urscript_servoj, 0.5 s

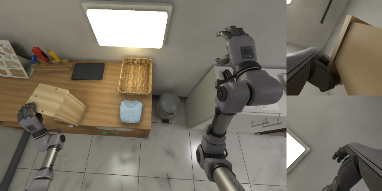R joints 23 9 131 6 -68 0, 581 -293 1322, 74 -4 -67, 67 9 73, 78, tips 15 1 125, 25 93 125, 5 94 125, -15 94 122, -38 93 108. L joints -7 30 64 40 66 -6, 446 594 1043, 93 36 0, 0 1 -100, 8, tips 15 -35 124, 21 -58 126, 5 -59 126, -12 -58 123, -30 -54 108. Torso joints 592. Base. Head 0 66. Camera 219 0 1682, 41 0 -91, 0 -100 0
servoj([0.3948, 0.1502, 2.2807, 0.1009, -1.1946, 0.0015]) # right
rq_move(48) # right
set_thumb([0.015, 0.001, 0.125]) # right
set_index([0.025, 0.093, 0.125]) # right
set_middle([0.005, 0.094, 0.125]) # right
set_ring([-0.015, 0.094, 0.122]) # right
set_little([-0.038, 0.093, 0.108]) # right
servoj([-0.1277, 0.5318, 1.1184, 0.7044, 1.1590, -0.1073]) # left
rq_move(233) # left
set_thumb([0.015, -0.035, 0.124]) # left
set_index([0.021, -0.058, 0.126]) # left
set_middle([0.005, -0.059, 0.126]) # left
set_ring([-0.012, -0.058, 0.123]) # left
set_little([-0.030, -0.054, 0.108]) # left
set_torso([0.592])
set_base([0.000, 0.000, 0.0000])
set_head([-0.0001, 1.1499])

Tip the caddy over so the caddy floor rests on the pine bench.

servoj([0.3955, 0.1467, 2.2804, 0.0992, -1.1952, -0.0005]) # right
rq_move(47) # right
set_thumb([0.014, 0.001, 0.125]) # right
set_little([-0.038, 0.093, 0.107]) # right
servoj([-0.0877, 0.5474, 1.0353, 0.6743, 1.1790, -0.0294]) # left
rq_move(255) # left
set_thumb([0.022, -0.079, 0.097]) # left
set_index([0.019, -0.032, 0.112]) # left
set_middle([0.005, -0.044, 0.119]) # left
set_ring([-0.011, -0.048, 0.118]) # left
set_little([-0.030, -0.054, 0.109]) # left
set_base([0.000, 0.000, 0.0002])
